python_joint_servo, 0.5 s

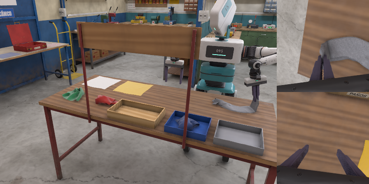R joints 95 59 -83 107 96 -100 51, 434 -286 953, 0 0 -100, -4 -100 0, 102. L joints 113 55 -119 119 94 -88 81, 377 296 880, -6 22 -97, 33 -92 -22, 5. Torso joints 313. Base. Camera 1971 86 1523, -85 -36 -39, -39 92 0
right.servo_j([1.659, 1.026, -1.444, 1.875, 1.675, -1.753, 0.897])
right.gripper.move(0.102)
left.servo_j([1.974, 0.956, -2.069, 2.085, 1.640, -1.538, 1.408])
left.gripper.move(0.005)
torso.move(0.313)
base.move(0.000, 0.000, 0.000)

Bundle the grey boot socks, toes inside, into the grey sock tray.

left.servo_j([1.936, 0.664, -2.046, 1.957, 1.707, -1.649, 1.509])
left.gripper.move(0.004)
